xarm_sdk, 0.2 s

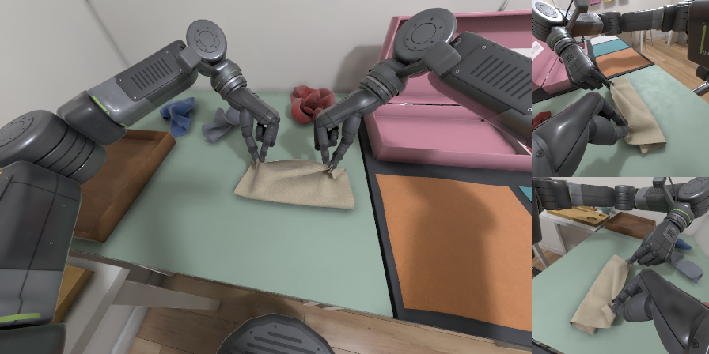R 531 -43 834, -44 0 -90, 0 100 0, 0, tips 15 38 126, 17 51 126, 6 45 63, -10 43 56, -22 42 51. L 529 104 835, -44 0 -90, 0 100 0, 0, tips 14 -39 125, 16 -52 126, 7 -45 63, -10 -43 56, -22 -42 51. Base. Head 12 32. Camera 264 18 1114, 59 17 -79, 19 -98 -7
right.set_servo_cartesian([530.9, -43.2, 833.5, -179.9, -25.9, -179.8])
right.set_gripper_position(0)
right.move_thumb(14.8, 38.1, 125.6)
right.move_index(16.7, 51.0, 125.5)
right.move_middle(6.5, 44.9, 62.7)
right.move_ring(-10.2, 43.1, 55.9)
right.move_little(-21.9, 41.9, 51.1)
left.set_servo_cartesian([528.9, 103.8, 834.8, -179.9, -26.2, -180.0])
left.set_gripper_position(0)
left.move_thumb(13.8, -39.5, 125.1)
left.move_index(16.5, -52.0, 125.8)
left.move_middle(6.5, -44.8, 62.5)
left.move_ring(-9.9, -43.3, 55.7)
left.move_little(-21.8, -41.9, 50.9)
base.move(0.0, 0.0, 0.0)
head.move(11.6, 31.5)

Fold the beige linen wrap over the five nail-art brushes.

right.set_servo_cartesian([544.0, -42.7, 817.5, -179.7, -26.9, -180.4])
right.move_thumb(17.0, 65.0, 114.6)
right.move_index(21.1, 27.6, 114.7)
right.move_middle(6.5, 44.7, 63.3)
right.move_ring(-10.3, 43.4, 55.5)
right.move_little(-21.3, 41.2, 51.4)
left.set_servo_cartesian([542.2, 103.4, 819.7, -179.6, -27.2, -180.1])
left.set_gripper_position(2)
left.move_thumb(17.7, -63.9, 115.4)
left.move_index(21.3, -28.1, 114.6)
left.move_middle(6.5, -44.8, 62.4)
left.move_ring(-10.1, -42.9, 55.8)
left.move_little(-21.3, -41.6, 51.1)
base.move(0.0, -0.1, 0.0)
